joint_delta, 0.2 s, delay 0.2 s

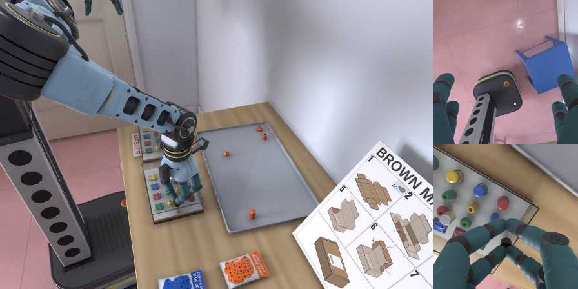R joints 30 111 -74 128 78 -47 94, 250 -436 70, 0 0 -100, 36 -93 0, 0, tips 19 -6 131, 19 7 131, -19 7 130, -19 -6 130. L joints 109 117 -98 125 -92 103 -14, 276 479 246, 0 0 -100, 93 -38 0, 112, tips 19 66 131, 19 -66 131, -19 -66 131, -19 66 131. Torso joints 729. Base. Camera 99 -921 660, 34 68 -65, 90 -45 1

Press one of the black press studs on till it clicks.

R503510501505509504492500t500502499i500496498m500495499r500504499 L500499500500500501500500 B500500500
